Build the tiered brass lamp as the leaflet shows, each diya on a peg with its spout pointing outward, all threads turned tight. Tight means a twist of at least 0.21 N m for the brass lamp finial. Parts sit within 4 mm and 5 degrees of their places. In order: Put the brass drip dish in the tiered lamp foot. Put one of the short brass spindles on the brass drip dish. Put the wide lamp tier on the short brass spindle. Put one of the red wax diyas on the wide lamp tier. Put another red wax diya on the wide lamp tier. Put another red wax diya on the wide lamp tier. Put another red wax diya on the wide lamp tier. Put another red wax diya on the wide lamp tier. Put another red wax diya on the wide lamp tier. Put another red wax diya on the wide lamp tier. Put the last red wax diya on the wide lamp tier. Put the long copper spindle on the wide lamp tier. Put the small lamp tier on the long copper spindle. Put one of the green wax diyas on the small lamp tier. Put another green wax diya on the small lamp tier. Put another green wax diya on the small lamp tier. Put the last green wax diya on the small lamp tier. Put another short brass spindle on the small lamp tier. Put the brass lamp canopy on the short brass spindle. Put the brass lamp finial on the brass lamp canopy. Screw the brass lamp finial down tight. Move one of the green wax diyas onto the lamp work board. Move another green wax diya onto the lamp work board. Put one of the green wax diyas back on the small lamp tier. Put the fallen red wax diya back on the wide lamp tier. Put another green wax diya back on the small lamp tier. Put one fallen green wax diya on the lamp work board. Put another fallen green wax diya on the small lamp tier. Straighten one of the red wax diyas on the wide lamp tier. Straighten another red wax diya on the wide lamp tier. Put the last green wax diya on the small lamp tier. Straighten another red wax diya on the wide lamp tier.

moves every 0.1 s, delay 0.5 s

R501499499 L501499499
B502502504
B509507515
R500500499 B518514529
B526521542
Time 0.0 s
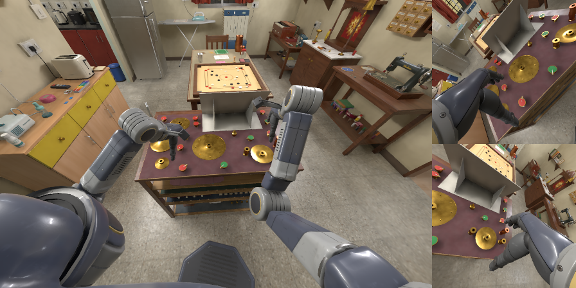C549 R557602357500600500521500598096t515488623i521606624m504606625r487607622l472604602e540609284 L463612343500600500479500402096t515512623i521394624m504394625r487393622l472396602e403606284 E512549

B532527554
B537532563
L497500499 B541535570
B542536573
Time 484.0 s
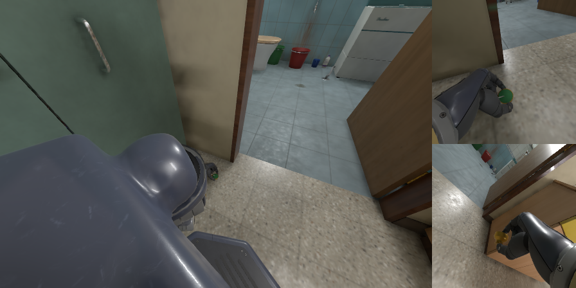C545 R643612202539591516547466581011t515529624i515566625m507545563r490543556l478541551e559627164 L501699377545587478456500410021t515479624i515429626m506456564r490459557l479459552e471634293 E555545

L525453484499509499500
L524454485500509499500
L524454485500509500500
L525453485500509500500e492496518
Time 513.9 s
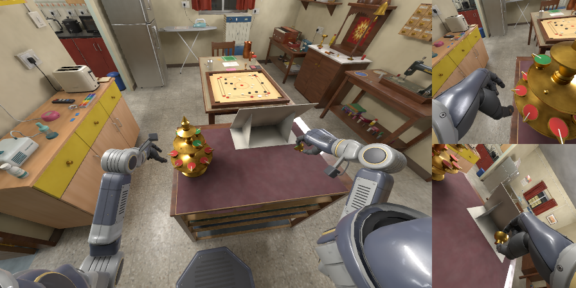C548 R588611345504591542449466579011t515529624i515566625m507545563r490543556l478541551e585626253 L441627347538588528558500419032t515486624i514421625m507457574r490460566l479461559e424630249 E492548

L517510507500492500500
L516512511500494500500
L514510512500496500500
L508506507
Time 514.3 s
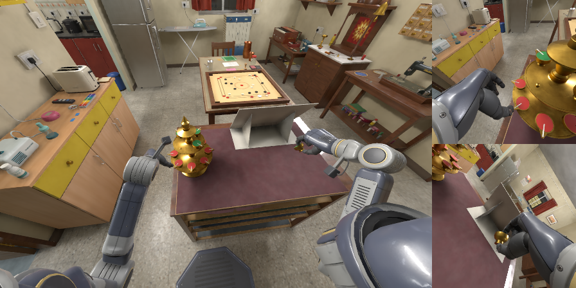C548 R588611345504591542449466579011t515529624i515566625m507545563r490543556l478541551e585626253 L448628340530588537578500437032t515486624i514421625m507457574r490460566l479461559e430632247 E492548

hold
hold
hold
L499503499
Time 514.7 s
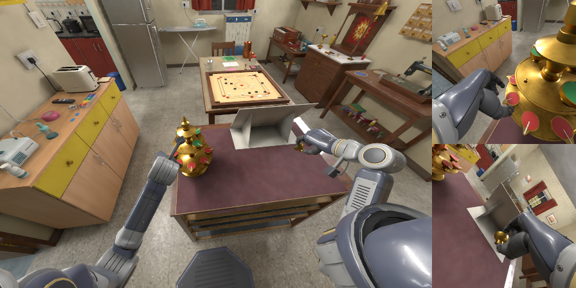C548 R588611345504591542449466579011t515529624i515566625m507545563r490543556l478541551e585626253 L455632342524588540586500448032t515486624i514421625m507457574r490460566l479461559e431631252 E492548

L498507499
L498509499
L499507499
L500504499
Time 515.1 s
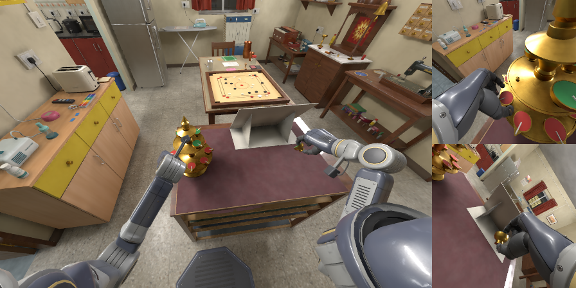C548 R588611345504591542449466579011t515529624i515566625m507545563r490543556l478541551e585626253 L457634344524588541586500450032t515486624i514421625m507457574r490460566l479461559e431630254 E492548

Rt502513497
hold
Lt501496500i501504500
Lt501495500i501505500
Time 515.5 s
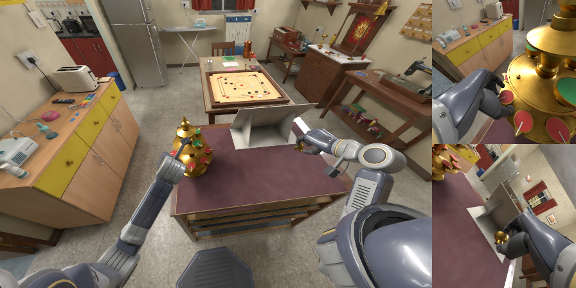C548 R588611345504591542449466579011t515529624i515566625m507545563r490543556l478541551e585626253 L457636344524588540586500450032t515486624i514421625m507457574r490460566l479461559e431631252 E492548

Lt500495500i500505500
Lt500496500i500505500
Lt500496500i500505500
Li500505500
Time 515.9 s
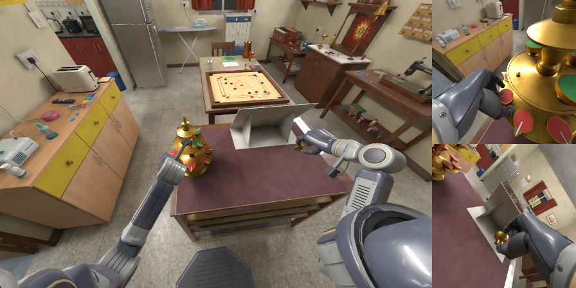C548 R588611345504591542449466579012t515529624i515566625m507545563r490543556l478541551e585626253 L457637344524588540586500450032t515486624i514421625m507457574r490460566l479461559e432631252 E492548

Lt500499500i500502500
Lt500494499i501507499m500500499r500500499l500500499
Lt501489498i502511498m500500497r500500497l500500497
Lt501487497i502512497l501500497
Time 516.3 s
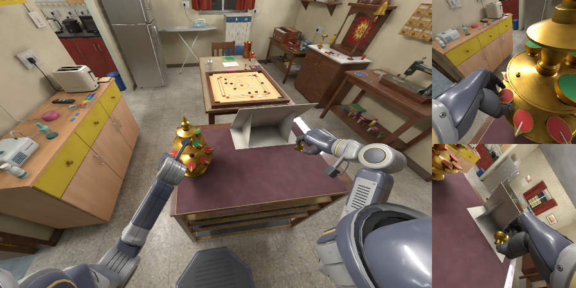C548 R588611345504591542449466579012t515529624i515566625m507545563r490543556l478541551e585626253 L457637344524588541586500450023t515480624i515427625m507457574r490460566l479461559e432631252 E492548

Lt501486498i501514497m500500497r500500497
L499499499500503500500m500500497r500500497l501499498
L498499499500505500500m500500497l501500498
L498499499500506500500t501486497m500500497r500500497l500500498
L498499499501506500500m500500497r500500497l500500498
L499500499501506500500
L499500499500506500500m500500497r500499497l500499498
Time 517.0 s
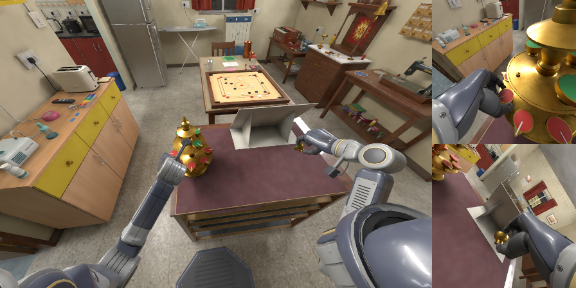C548 R588611345504591542449466579012t515529624i515566625m507545563r490543556l478541551e585626253 L457637344524588540586500450021t515479624i516429625m507457571r490460563l479461557e432631252 E492548

L499499499500506500500
L499499499500505499500t500490498i501510498
Lt500497499i500504499m500500501r500500501
L499500499500501500500t500501500i500499500l500501501
